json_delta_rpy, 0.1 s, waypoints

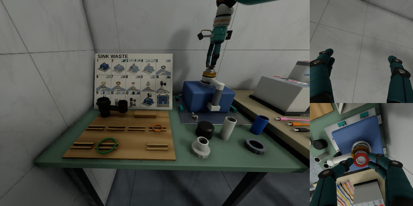R 524 -515 208, 0 -1 -100, 72 -69 1, 33, tips 0 -27 146, 12 23 147, -12 23 147. L 357 34 901, 91 40 -10, 0 -23 -97, 126, tips 0 75 145, 12 -74 147, -12 -74 147. Base. Head -27 29. Camera 186 -42 283, 78 -40 -48, -46 -89 0

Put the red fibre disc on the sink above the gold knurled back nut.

{"right": {"position": {"x": 0.1, "y": 0.1, "z": -6.4}, "grip": 0.14, "thumb": {"thumb_x": 0.0, "thumb_y": 4.2, "thumb_z": -1.7}, "index": {"index_x": 0.0, "index_y": -1.8, "index_z": -0.8}, "middle": {"middle_x": 0.0, "middle_y": -3.7, "middle_z": -0.8}}, "left": {"position": {"x": 0.4, "y": 0.1, "z": -0.2}}, "base": {"forward": -0.1, "left": 0.0, "turn_left": 0.0}, "head": {"pan": 0.5, "tilt": -0.2}}
